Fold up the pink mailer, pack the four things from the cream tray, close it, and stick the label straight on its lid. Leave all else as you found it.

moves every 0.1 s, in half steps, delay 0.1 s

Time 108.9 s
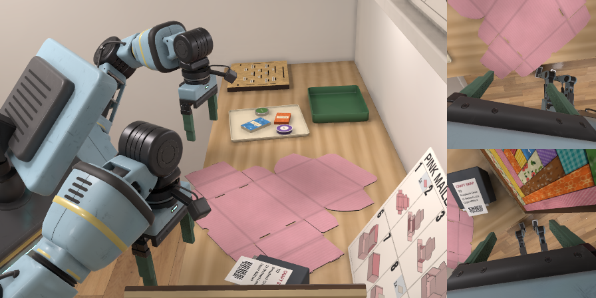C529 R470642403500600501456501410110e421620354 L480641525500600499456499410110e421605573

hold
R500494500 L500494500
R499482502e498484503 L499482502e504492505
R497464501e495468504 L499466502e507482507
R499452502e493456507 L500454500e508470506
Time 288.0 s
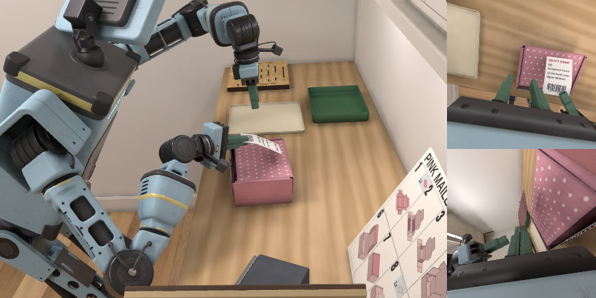C529 R506658537576524560481597485000e437683444 L515646567510599499493500400036e476598638

hold
R501502503e493510510 L502502497
R501514506502500497500e455558554 L508510477501498503500
R502528504505502496500e417592594 L513518456501496506500
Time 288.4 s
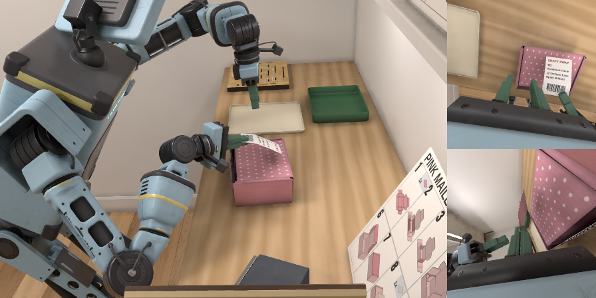C529 R506658538576524560482597485000e437684444 L515646566510599499493500400036e476598638

R502540501506504494500e404584595 L517528437500494507500
R500544500504504493500e415558571 L523534422500492507500
R497544501503502495500e431536546 L526542414502492508500
R493536500e452520526 L526550417502494508500
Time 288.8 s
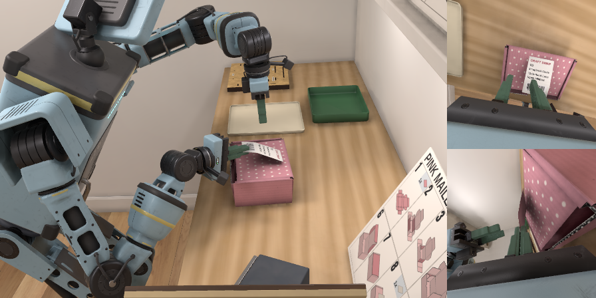C529 R506668539578518560486598489000e416701464 L519654549503600500499501400036e482601619

R493524500e471510512 L520560437498496506500
L509570468
L504566493
R502500501 L502552501500500500500
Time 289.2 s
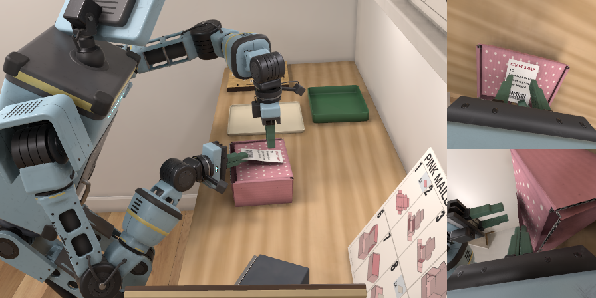C529 R505671539578518560486598489000e412703465 L522667541500600500500500400036e485609609

L500538500e502516501
R503500499 L499528497e500506500
R503500499 L500522500
R503500499 L500516500
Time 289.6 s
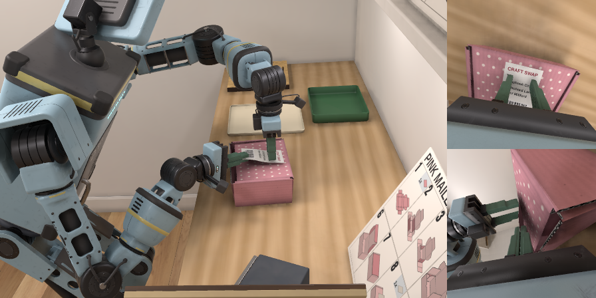C529 R505671539578518560486598489000e412703465 L522674540500600500501500400036e485612609

R503500499 L502512501
R502500501
hold
hold
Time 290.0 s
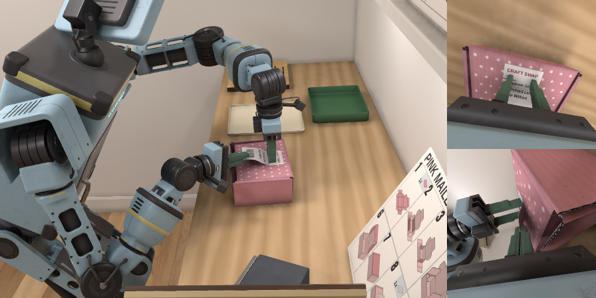C529 R506671538578518560486598489000e413702465 L522675540500600500500500400036e485613609

R502500501500500500514
R502500501500500500511
L499504502
R500502500 L499504502
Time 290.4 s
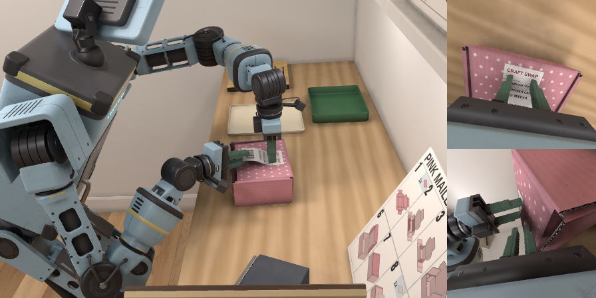C529 R506671539578518560486598489011e413703465 L522675540500600500500500400036e485613609

R488500492500500500504
R466496475 L499508502
R458488455499500502510
R466476432498502503500
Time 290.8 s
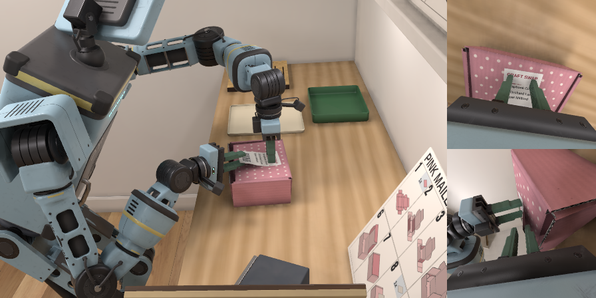C529 R500670534578518559486598489026e408702460 L521675540500600500500500400036e485613609

R487472417497504505508 L503504502
R504470418497506505500 L503494502
R510472427497504505506 L496484499
R508476438495504504500 L479478498
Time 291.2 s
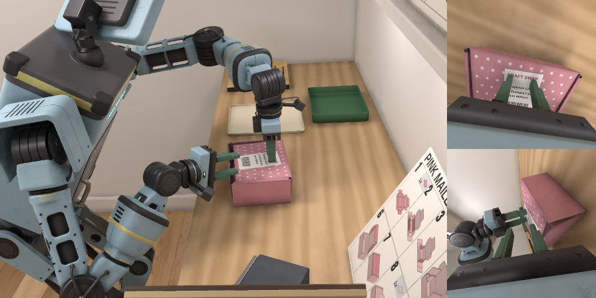C529 R499664517580522556482597487040e408697446 L521674540500600500501500400036e485612609

R504482457 L465484498
R502492479499502502500 L461498501
L468510501
L484518502
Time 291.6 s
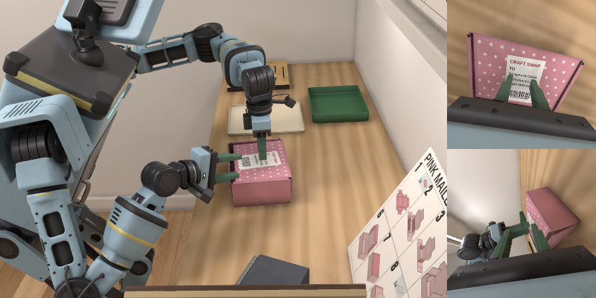C529 R500661511580524555480597486040e409694441 L514673540500600500500500400036e485611612

L496520502
L500518500
L498506499
L498494499
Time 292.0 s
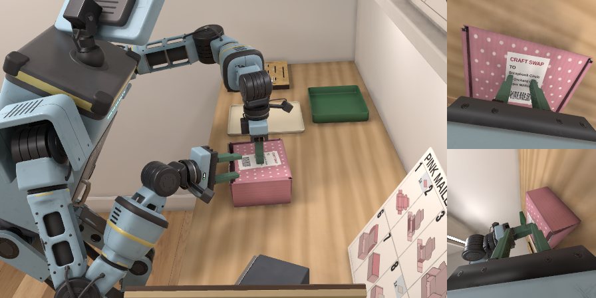C529 R500661511580524555480597486040e409694441 L514675540500600500501500400036e485612613

L491484499e498484503
L477478499e496478507
L464486500
L460502500
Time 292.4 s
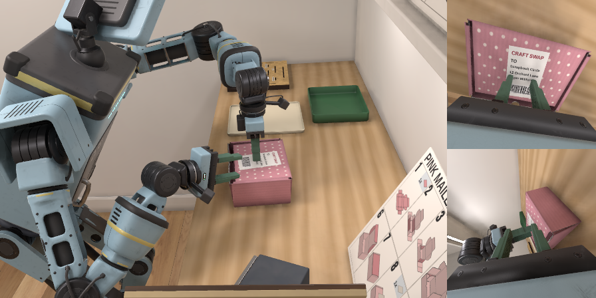C529 R500661511580524555480597486040e409694441 L509672540500600500500500400036e484609614

L468514501
L484518502
L496516499
L500514500
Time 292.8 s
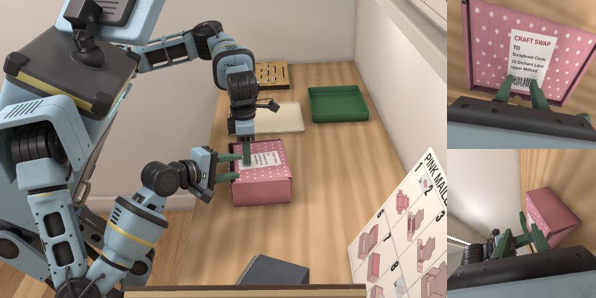C529 R500661511580524555480597486040e409694441 L505675540500600500500500400036e484610615

L500510500
hold
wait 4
R503502499
hold
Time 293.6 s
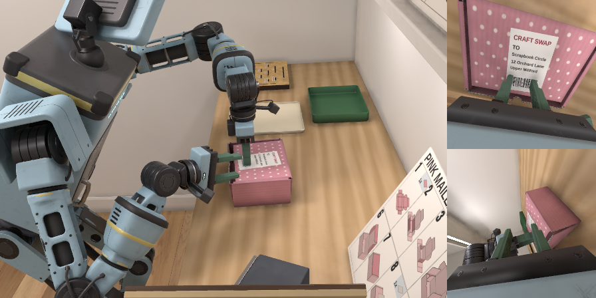C529 R500661511580524555480597486040e409694441 L505676540500600500500500400036e484611616

hold
hold
R504484479500500500511 L503472507502500501504
R508470459500500500522 L507436514502500501523
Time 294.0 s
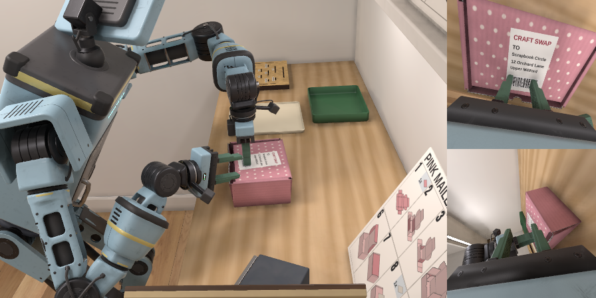C529 R500660509580524555480597486048e410694440 L505674541500600500500500400040e484610616

R508460448 L515414532e488454526
R508460448500500500508 L522414550500500500525e484452539
R508464455 L527416561
R507472464 L527424561500500500518
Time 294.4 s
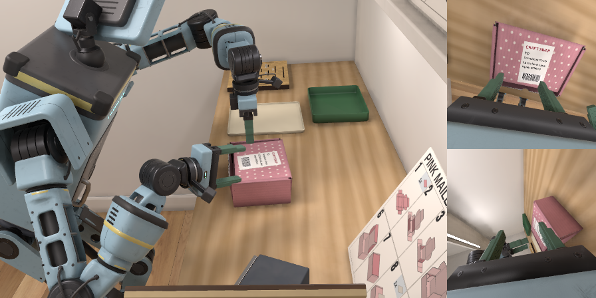C529 R502652499580524555480597486070e411686430 L509655550500600500501500400078e481601624

R504486479 L524440551
L518452538
R500500500 L509474523
hold
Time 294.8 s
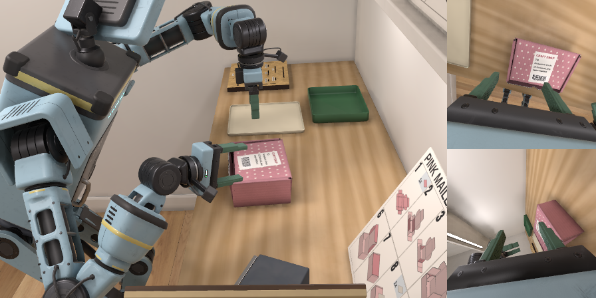C529 R503650496580524555480597486070e411684428 L513645559500600500501500400090e479597629

R500500500
hold
hold
hold
L502520472500498500485
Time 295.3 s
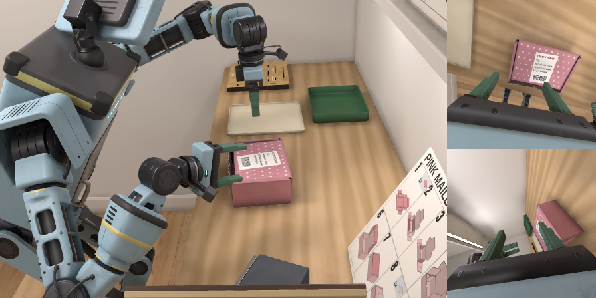C529 R503650496580524555480597486070e411684428 L513645559500600500500500400090e479597629

L500544445500494500466
L501560426500492500500e518520440
L499566425500492500476e516522436
L500574438e515534445
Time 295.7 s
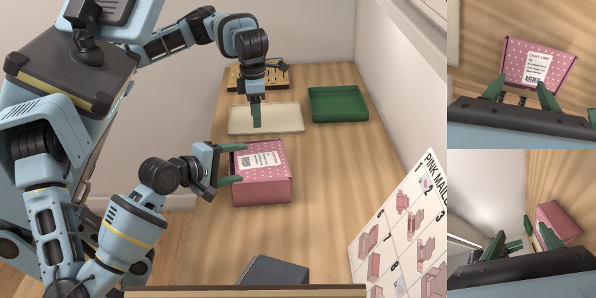C529 R503650496580524555480597486070e411684428 L513655547500600500505500400051e482601617

L500580460500496500500e513540463
L502572479e508536484
L500562493e506530494
L500542500
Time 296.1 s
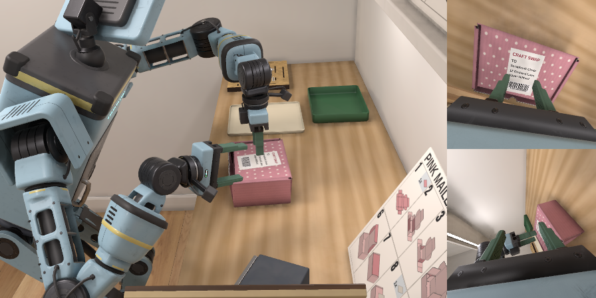C529 R503650496580524555480597486070e411684428 L513670539500600500507500400048e484609612

L500524500
L500512500
L500510500
hold
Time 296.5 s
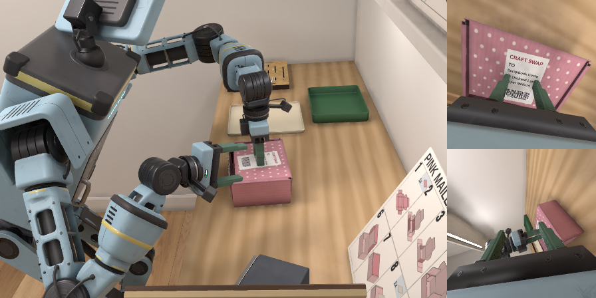C529 R503650496580524555480597486070e411684428 L513675539500600500507500400048e485611612

hold
L500506500500504500500
L500504500502508501500
L499504502502510501500
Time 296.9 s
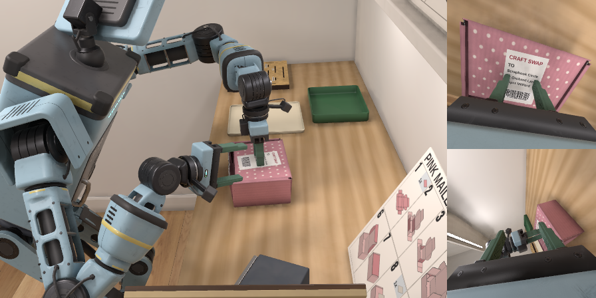C529 R503650496580524555480597486070e411684428 L513675539500600500505500400048e485611612

L499506502502510501500
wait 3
L497508501
L497510501
L497512501
L497514501
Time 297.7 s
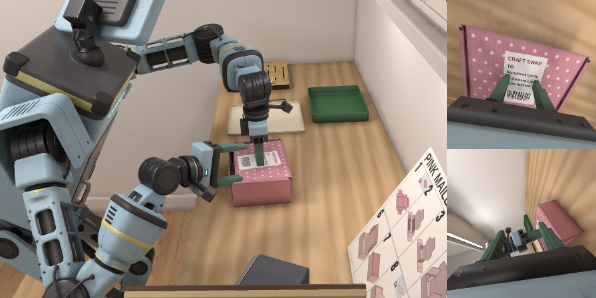C529 R503650496580524555480597486070e411684428 L514675539501600500501500400048e485612612

L497514501501500503500
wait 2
L497482505501500503505
L496450514501500503512
L496426536e491458532
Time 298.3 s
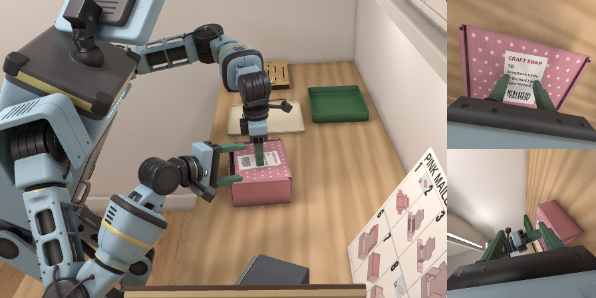C529 R503650496580524555480597486070e411684428 L513673540500600500501500400059e484610614

L492426559500500500512e484454557
L492430574
L491436578502500501511
L491440575
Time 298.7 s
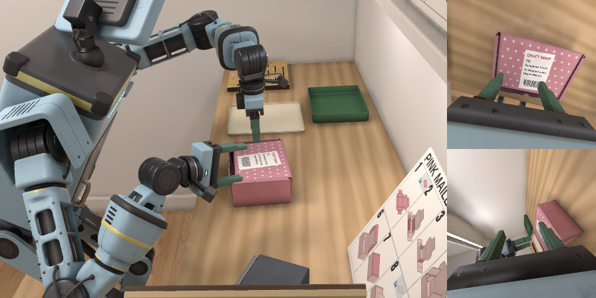C529 R503650496580524555480597486070e411684428 L512657553501600500501500400078e480601627

L493444569501500503506
L493452558
L494464546500500500500
L497480527
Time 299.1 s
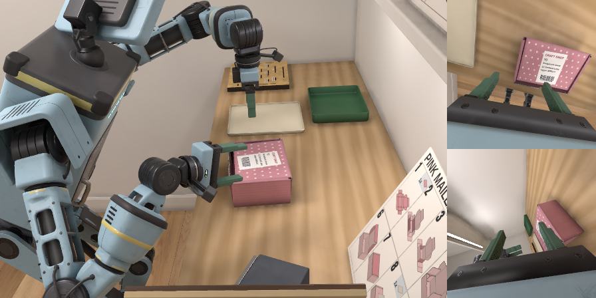C529 R503650496580524555480597486070e411684428 L511646567500600500501500400090e476598638

Le494490506
hold
hold
L500500500
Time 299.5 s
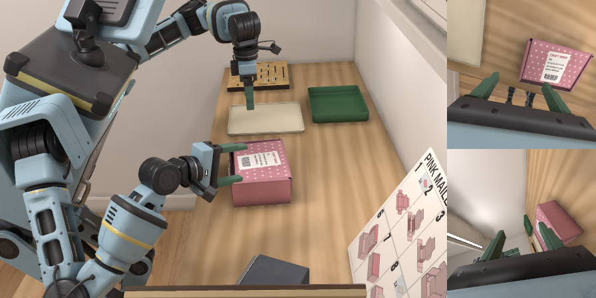C529 R503650496580524555480597486070e411684428 L510644569500600500501500400090e475597639

hold
hold
hold
hold
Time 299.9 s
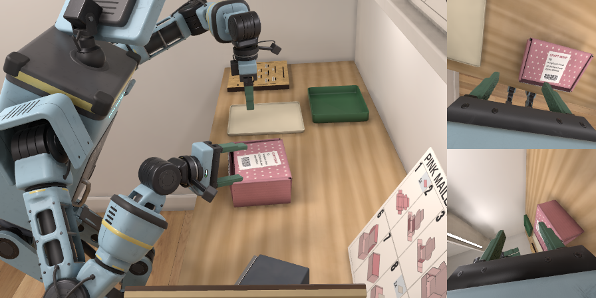C529 R503650496580524555480597486070e412684428 L510644569500600500501500400090e475597639

hold
hold
hold
hold
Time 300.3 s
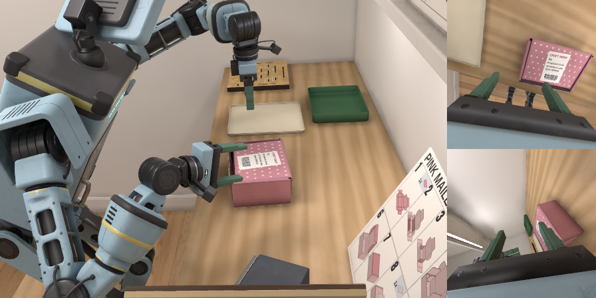C529 R503650496580524555480597486070e412684428 L510644569500600500501500400090e475597639

done
